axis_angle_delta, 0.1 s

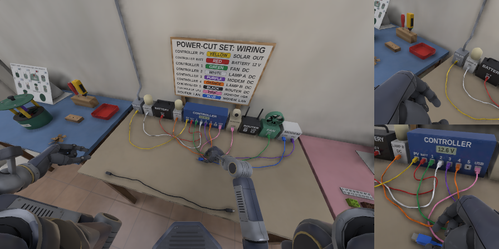R 465 -102 44, 13 56 -82, 97 -23 0, 11, tips 15 28 124, 15 65 126, 6 43 74, -10 40 66, -21 39 59. L 359 382 260, 45 -56 -70, -78 -62 0, 11, tips 15 -28 125, 15 -65 126, 6 -43 74, -10 -40 66, -22 -39 60. Base. Head 0 46. Camera 112 0 671, 70 0 -72, 0 -100 0

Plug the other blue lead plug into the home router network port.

right position: 0.4 1.3 -1.7; rotation: 0.00 -0.05 -1.00 0.9; gripper: 1.0; thumb: 0.0 0.0 0.0; index: 0.0 0.0 0.0; middle: 0.0 0.0 0.0; ring: 0.0 0.0 0.0; little: 0.0 0.0 0.0
left gripper: 1.1; thumb: 0.0 0.0 0.0; index: 0.0 0.0 0.0; middle: 0.0 0.0 0.0; ring: 0.0 0.0 0.0; little: 0.0 0.0 0.0
base: 0.0 0.0 0.0
